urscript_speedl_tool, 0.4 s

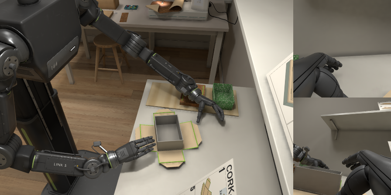R -38 742 579, 64 47 61, 67 -73 -13, 81, tips 13 -10 103, 17 88 105, 3 90 105, -11 90 102, -23 88 86. L 248 767 721, 4 62 -78, -95 27 16, 81, tips 12 10 103, 17 -87 105, 4 -89 105, -10 -90 102, -23 -85 87. Base. Camera 1602, -2 66 75, 100 3 0

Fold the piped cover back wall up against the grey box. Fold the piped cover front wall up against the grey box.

speedl(in_tool([-0.002, -0.003, 0.036, 0.02, -0.01, 0.00]), a=5) # right
rq_move(0) # right
set_thumb([0.000, 0.000, 0.000]) # right
set_index([0.000, 0.000, 0.000]) # right
set_middle([0.000, 0.000, 0.000]) # right
set_ring([0.000, 0.000, 0.000]) # right
set_little([0.000, 0.000, 0.000]) # right
speedl(in_tool([0.004, 0.023, 0.029, -0.01, 0.00, -0.01]), a=5) # left
rq_move(0) # left
set_thumb([0.000, 0.000, 0.000]) # left
set_index([0.000, 0.000, 0.000]) # left
set_middle([0.000, 0.000, 0.000]) # left
set_ring([0.000, 0.000, 0.000]) # left
set_little([0.000, 0.000, 0.000]) # left
set_base([0.000, 0.000, 0.000])
